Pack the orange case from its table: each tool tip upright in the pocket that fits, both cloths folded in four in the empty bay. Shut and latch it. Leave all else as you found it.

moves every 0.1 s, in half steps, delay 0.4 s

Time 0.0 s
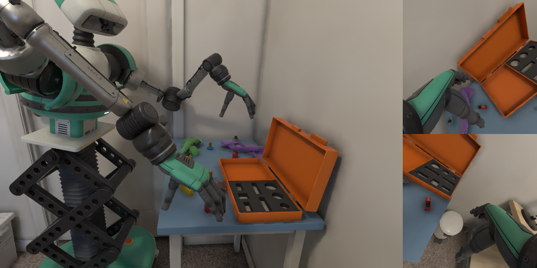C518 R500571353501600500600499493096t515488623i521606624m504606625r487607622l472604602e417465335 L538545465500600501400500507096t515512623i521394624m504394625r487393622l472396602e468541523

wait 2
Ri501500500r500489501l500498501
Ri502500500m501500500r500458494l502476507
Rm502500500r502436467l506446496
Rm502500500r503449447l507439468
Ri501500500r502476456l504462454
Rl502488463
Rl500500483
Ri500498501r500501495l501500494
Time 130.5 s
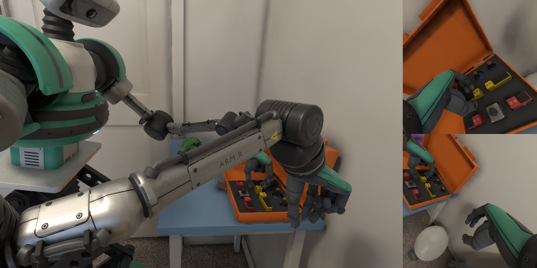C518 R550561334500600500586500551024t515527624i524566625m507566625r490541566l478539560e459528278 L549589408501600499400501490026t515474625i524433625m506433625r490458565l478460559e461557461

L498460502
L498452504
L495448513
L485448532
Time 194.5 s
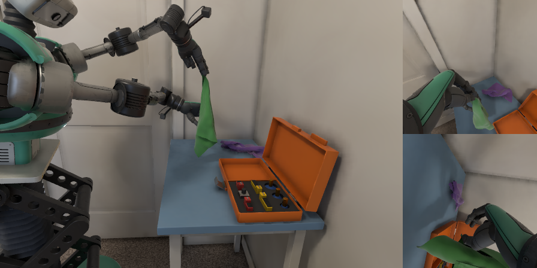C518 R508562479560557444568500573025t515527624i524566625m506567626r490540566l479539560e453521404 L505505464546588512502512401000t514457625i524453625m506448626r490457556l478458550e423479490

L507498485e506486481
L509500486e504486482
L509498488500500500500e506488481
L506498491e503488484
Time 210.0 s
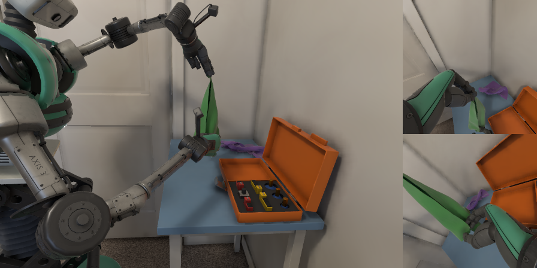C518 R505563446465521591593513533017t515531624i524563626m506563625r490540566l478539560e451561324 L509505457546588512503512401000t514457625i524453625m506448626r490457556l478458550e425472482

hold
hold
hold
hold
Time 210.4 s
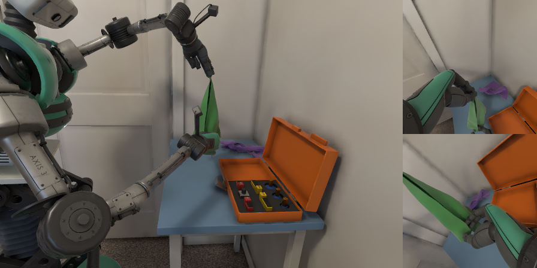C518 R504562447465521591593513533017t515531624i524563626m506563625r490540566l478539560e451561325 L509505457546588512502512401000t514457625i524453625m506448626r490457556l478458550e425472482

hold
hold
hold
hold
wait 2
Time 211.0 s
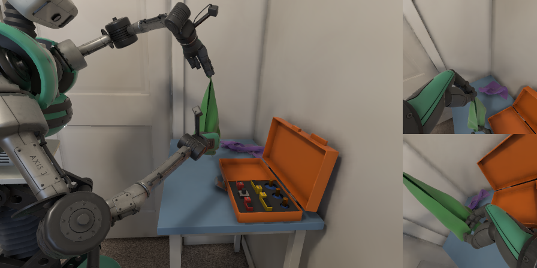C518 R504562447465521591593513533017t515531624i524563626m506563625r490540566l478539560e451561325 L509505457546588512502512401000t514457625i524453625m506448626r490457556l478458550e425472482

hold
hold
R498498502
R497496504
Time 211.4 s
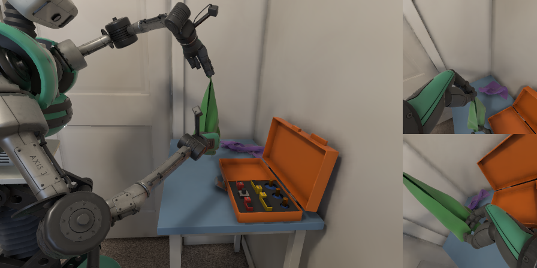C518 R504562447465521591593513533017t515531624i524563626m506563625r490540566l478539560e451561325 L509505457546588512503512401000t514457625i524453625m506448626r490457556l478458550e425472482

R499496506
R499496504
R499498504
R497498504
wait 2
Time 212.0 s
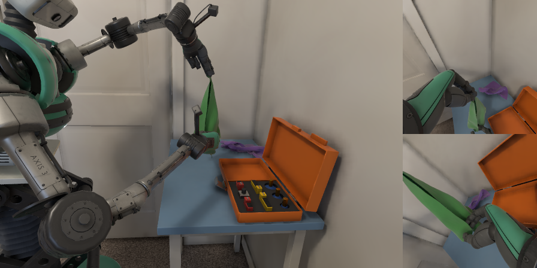C518 R504561448465521591593513533017t515531624i524563626m506563625r490540566l478539560e451561325 L509505457546588512503512401000t514457625i524453625m506448626r490457556l478458550e425472482

R500498500
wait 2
Rt500502500i500496500m500498500
Rt500505500i500494500m500495500
Ri500494499
Rt500504500i500493499m500495500
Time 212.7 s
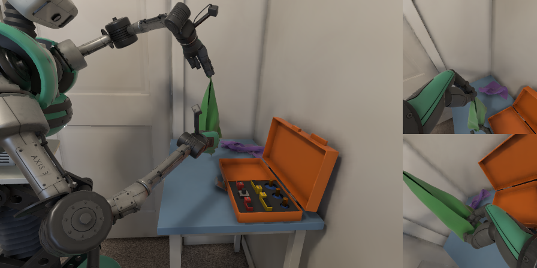C518 R504561448465521591593513533017t515531624i524563626m506563625r490540566l478539560e451562326 L509505457546588512502512401000t514457625i524453625m506448626r490457556l478458550e425472482

Rt500504500i500494500m500495500
Rt500504500m500495500
Rt500504500i500495500m500495500
Rt500504500i500494499m500495500
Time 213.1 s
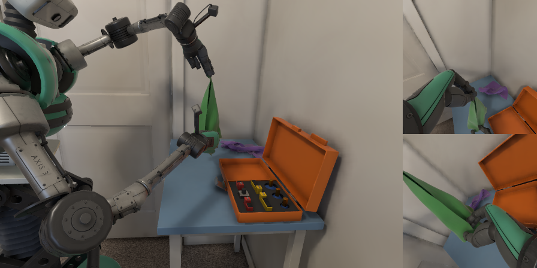C518 R504561448465521591593513533009t515535624i524558626m506559625r490540566l478539560e451562326 L509505457546588512502512401000t514457625i524453625m506448626r490457556l478458550e425472482

Rt500506500m500494500
Rt500508499m500494499
Rt500508498i498495499m500496498l501500499
Rt501513495i497493497m499494496r500500498l501500498
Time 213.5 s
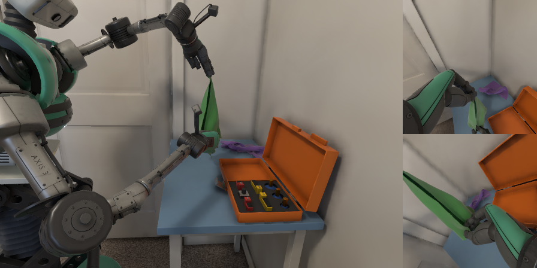C518 R504561448465521591593513533000t515538625i524553626m506554626r490540566l478539560e451562326 L509505457546588512502512401000t514457625i524453625m506448626r490457556l478458550e425472482

Rt501516495i497492497m499492496r500500497l501500497
hold
Rr500500497l501500497
Rr500500497
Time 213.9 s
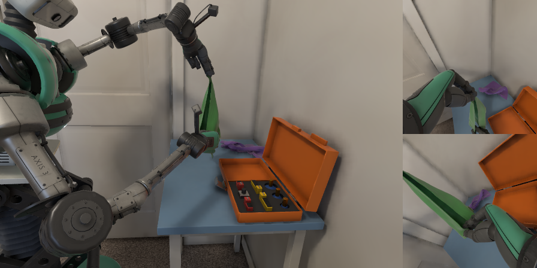C518 R504561448465521591593513533000t515538626i525550626m507552627r490540566l478539560e451562326 L509505457546588512502512401000t514457625i524453625m506448626r490457556l478458550e425472482

Rl500500498
Rr500500497l500500498
Rl500500498
Rr500501497l500501498
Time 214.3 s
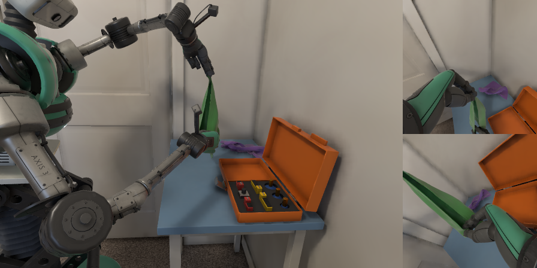C518 R504561448465521591593513533000t515538626i525550626m507552627r490540563l479539557e451562326 L509505457545588512502512401000t514457625i524453625m506448626r490457556l478458550e425472482

Rl500501498
Rl500501498
Rr499501498
R500498498498500498500l500501499 L497500504502504500500
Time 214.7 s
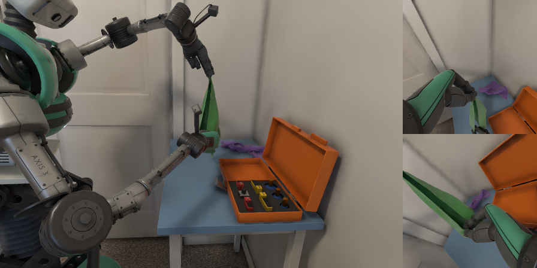C518 R504561448465521591593513533000t515538626i525550626m507552627r490540559l479540553e451562326 L509505457546588512503512401000t514457625i524453625m506448626r490457556l478458550e425472482

R499496496495500495500r500501499 L496500507504508501500
R500492492491500492500r500502499 L498502512504514501500
R501488488488502489500 L497502516505520503500
R499486485486502487500i497492497 L496504520505522503500
R499486485484500486500 L495504522505524503500
R499486485485500485500 L495506522507524504500
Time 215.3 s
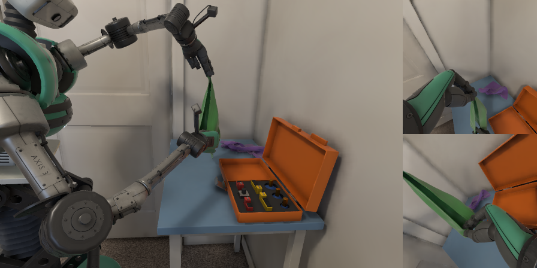C518 R504561448465523591594512533000t515538626i525550626m507552627r490541556l478541551e452561326 L509505458545588512500513401000t514457625i524453625m506448626r490457556l478458550e424472483

R501484484485500485500 L495508522507524504500
R501484484484500486500 L495510522505524503500e470502535
R501482486486500487500 L495510522505526503500e468502534
R499482484487500485500 L495510523507526504500
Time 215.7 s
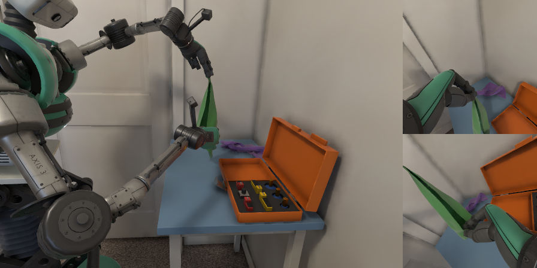C518 R504559445468535588595507531000t515538626i525550626m507552627r490543556l478541551e453560323 L508506462545589508484517403000t514457625i524453625m506448626r490457556l478458550e420472490

R499480484485500485500 L493512523507524504500
R499478484485502485500 L495512523505524503500
R501478484484502486500 L495512523505524503500
R501478486484500486500 L495514523507524504500
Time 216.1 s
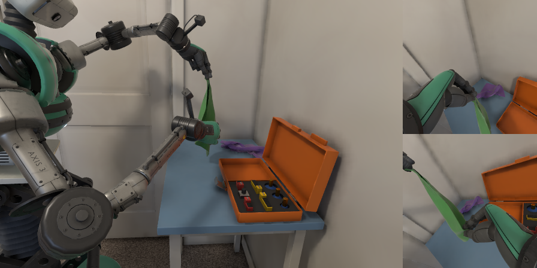C518 R504556441473547584595500530000t515538626i525550626m507552627r490543556l478541551e454557321 L507508466544590504466521409000t514457625i524453625m506448626r490457556l478458550e414473497

R501478486484500486500 L495514522507524504500
R499478485486500487500e517478489 L495516522505524503500
R499476485487500485500 L493516521505524503500
R501476488485500485500 L494518519507524504500e469510522
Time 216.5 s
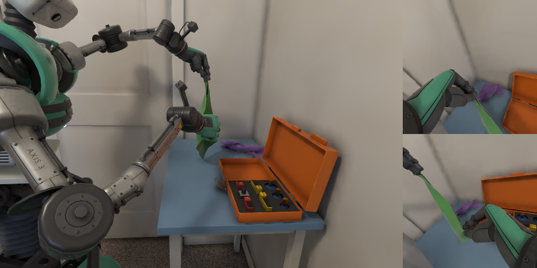C518 R505552437480559578595493530000t515538626i525550626m507552627r490543556l478541551e456554319 L506511471542591501449524417000t514457625i524453625m506448626r490457556l478458550e407476504

R500474490484500486500 L494518517507524504500
R500474490484500486500 L494518517505524503500
R500474492484500486500 L497520516505524503500
R499472494485500485500 L497520514505526503500
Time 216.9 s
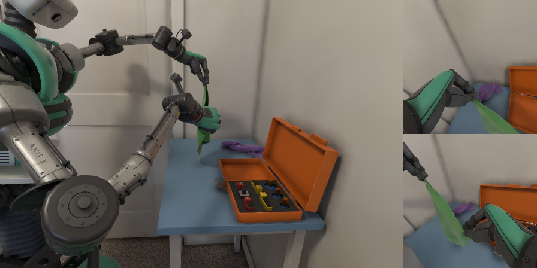C518 R505548434487569571594486530000t515538626i525550626m507552627r490543556l478541551e460550317 L505515476539592498434526429000t514457625i524453625m506448626r490457556l478458550e401480510

R499474494485500485500 L495518513507526504500
R499476496486500487500 L494518511508524502500
R498474498486502487500 L494520509505524503500
R500474498485502485500 L496520507505524503500
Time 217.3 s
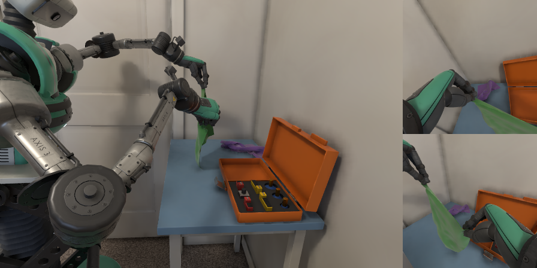C518 R505543432495577563593480532000t515538626i525550626m507552627r490543556l478541551e463546318 L504519479536593496422528444000t514457625i524453625m506448626r490457556l478458550e395482514

R500476500485500485500 L498516510505524503500
R500478502484500486500 L497516505507524504500e485500505
R498478502484500486500 L497516505507524504500t501499499i499498500m500501499r500502504l501501503
R498480502486500487500 L497512504505522503500r500502506l501502505
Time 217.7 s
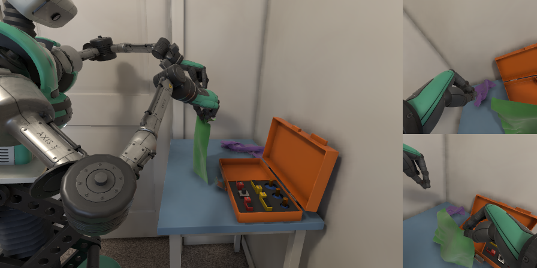C518 R506537430504584554590474534000t515538626i525550626m507552627r490543556l478541551e467543320 L503524481532594494412528461000t514456625i524453625m506450626r490457556l478458550e391486516

R497482504488500487500 L497512504504520503500r500502506l501502506
R498486502491500492500 L496510501504516503500t501497499i499501500m500502499r500501504
R500490500495500495500 L498506502504510501500t501496499m500503499
R500496500496500497500 Lr499500500l500499500
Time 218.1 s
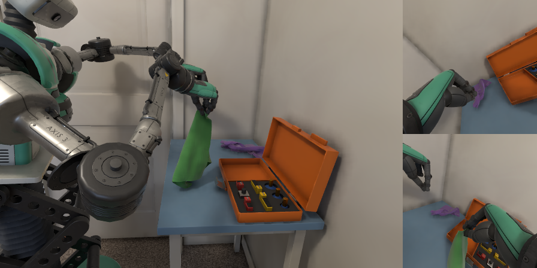C518 R506533430513589544587468537000t515538626i525550626m507552627r490543556l478541551e471540324 L502528483529596494406527479000t514456625i524452625m506449626r490457556l478459551e388487517

L500500500500502500500t501497498m500502499r500500499l500500499
Lt501498499i500500499m500501499r499500500l501500500
Lr500500501l500500501
Lt502496498i500501499m500502499r500500501l500500501
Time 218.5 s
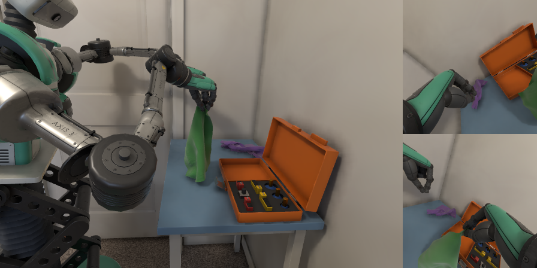C518 R506530430519590538585465539000t515538626i525550626m507552627r490543556l478541551e473538327 L502530483527596494404526491000t514457624i524450625m506449626r490459563l479461557e387488518

Li500501500r500500499l500500499
hold
Lt501496499r500500498
hold
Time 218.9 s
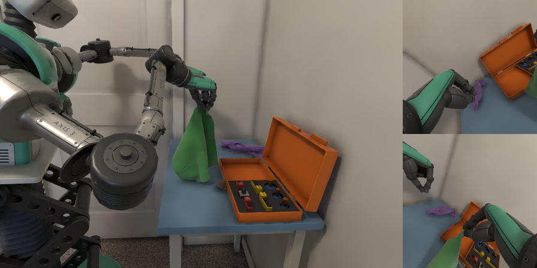C518 R506530430520591538585465539000t515538626i525550626m507552627r490543556l478541551e473537327 L502530484526596493404526492000t514457624i524450625m506449625r490459563l479460557e387488518

Ll500499499
hold
hold
hold
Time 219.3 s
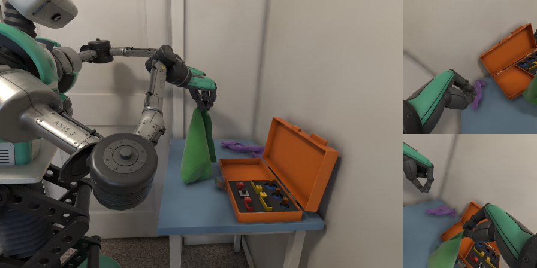C518 R506530430520591538585465539000t515538626i525550626m507552627r490543556l478541551e473537327 L502530483526596493404526492000t515457624i524450625m506449625r490459562l479460556e387488518

Lm499501500
hold
hold
Lt502497499
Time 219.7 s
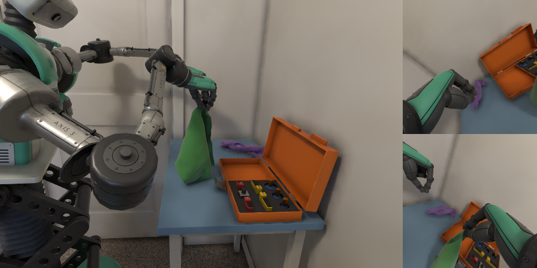C518 R506530430520591538585465539000t515538626i525550626m507552627r490543556l478541551e473537327 L502530483526596493404526492000t515457624i524450625m506449625r490459561l478460555e387488518

hold
hold
Lm501502499
hold
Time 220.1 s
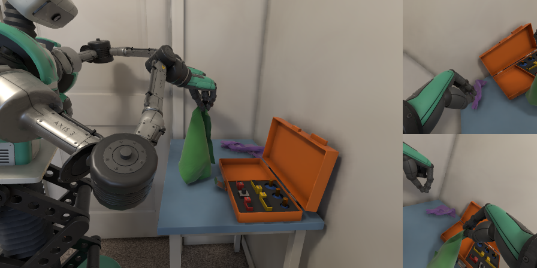C518 R506530430520591538585465539000t515538626i525550626m507552627r490543556l478541551e473537327 L502530483526596493404526492000t514457624i524450625m505449626r490459561l478460555e387488518

hold
hold
hold
hold
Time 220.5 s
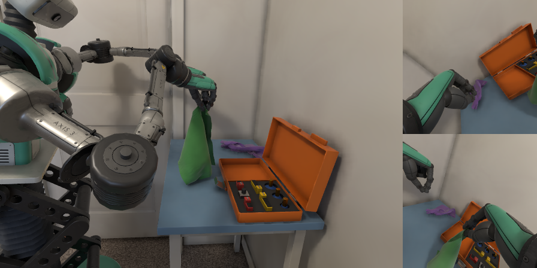C518 R506530430520591538585465539000t515538626i525550626m507552627r490543556l478541551e473537327 L502530483526596493404526492000t515457624i524450625m505449626r490459561l478460555e387488518

hold
Li500501500
Lt501497499
hold
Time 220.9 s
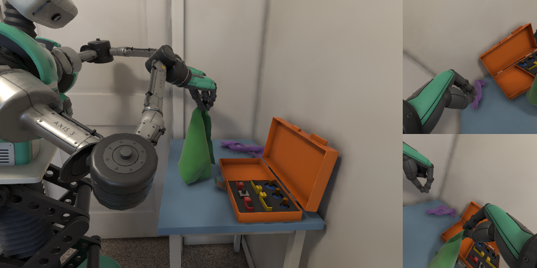C518 R506530430520591538585465539000t515538626i525550626m507552627r490543556l478541551e473537327 L502530483526596493404526492000t515457624i524450625m506449626r490459561l478460555e387488518

hold
hold
Lm499501499
hold
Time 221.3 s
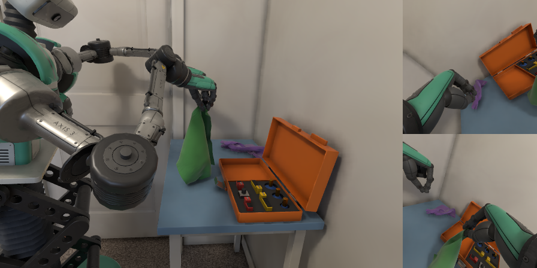C518 R506530430520591538585465539000t515538626i525550626m507552627r490543556l478541551e473537327 L502530483526596493404526492000t515457624i524450625m506449626r490459561l478460555e387488518

hold
hold
hold
hold
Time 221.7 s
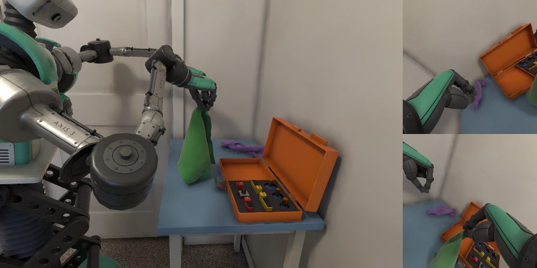C518 R506530430520591538585465539000t515538626i525550626m507552627r490543556l478541551e473537327 L502530483526596493404526492000t515457624i524450625m506449625r490459561l478460555e387488518

hold
Lm501502499
hold
hold
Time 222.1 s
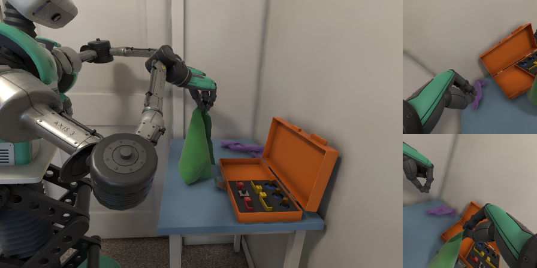C518 R506530430520591538585465539000t515538626i525550626m507552627r490543556l478541551e473537327 L502530483526596493404526492000t515457624i524450625m505449625r490459561l478460555e387488518

hold
hold
hold
hold
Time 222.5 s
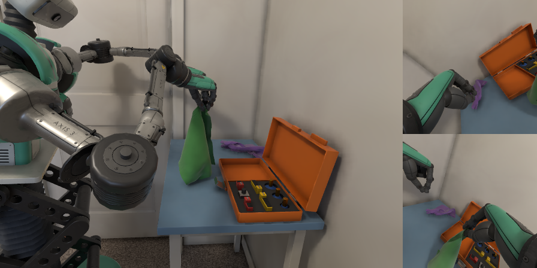C518 R506530430520591538585465539000t515538626i525550626m507552627r490543556l478541551e473537327 L502530483526596493404526492000t515457624i524450625m506449625r490459561l478460555e387488518

hold
hold
Lt501497498
hold
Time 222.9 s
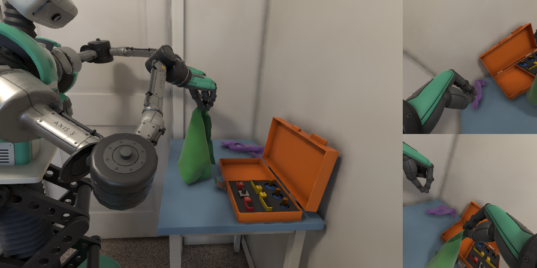C518 R506530430520591538585465539000t515538626i525550626m507552627r490543556l478541551e473537327 L502530483526596493404526492000t515457624i524450625m506449625r490459561l478460555e387488518

hold
Lt501497499
hold
hold
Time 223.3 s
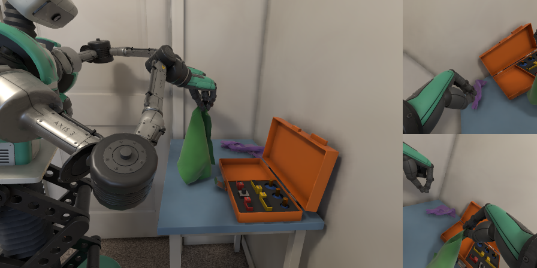C518 R506530430520591538585465539000t515538626i525550626m507552627r490543556l478541551e473537327 L502530483526596493404526492000t515457624i524450625m506449625r490459561l478460555e387488518

L501504496497502504500m499501500
L502510490492504507500t501501500i500497500m500497500r500500501l501501501
L506518483488510510500t501509501i501490501m500490501r500500502l501501503
L507526477483514513500t501514500i501489500m500486500l501501504
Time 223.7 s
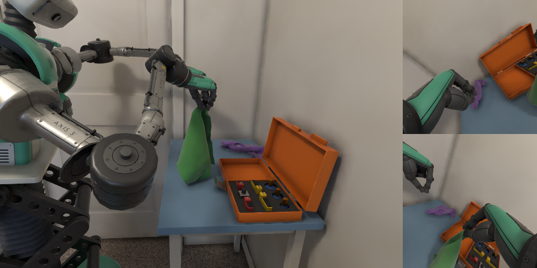C518 R506530430520591538585465539000t515538626i525550626m507552627r490543556l478541551e473537327 L502530483526596493404526492000t515458623i524450625m506449625r490459561l478460555e387488518

L508530473480514516500t500513500i500488500r500500502
L508532473478516518500m500494500r500500502l500500502
L510532471478516518500t500503500i499496500r500500502
L510532471478516516500t500500501r500500502
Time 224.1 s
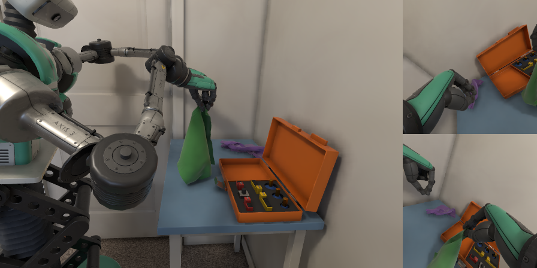C518 R506530430520591538585465539000t515538626i525550626m507552627r490543556l478541551e473537327 L502532481522597488402521494000t515459623i524447626m506446625r490459562l479460556e389489518

L508532471478516516500
L508534471478516518500
L508534471480516518500t499499500m500501500
L510534471478516516500
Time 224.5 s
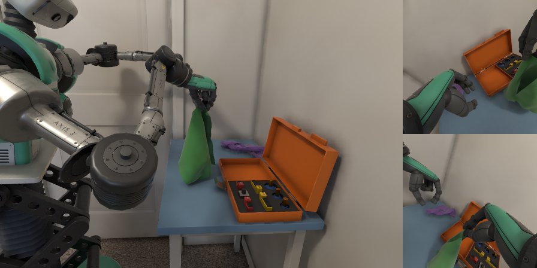C518 R506530430520591538585465539000t515538626i525550626m507552627r490543556l478541551e473537327 L504539475507595471400508503021t516472623i524436626m506435625r490459565l479461559e396493516

L510534471478516516500e544530475
L510534471478514518500
L509534469478514518500
L509534469478516518500
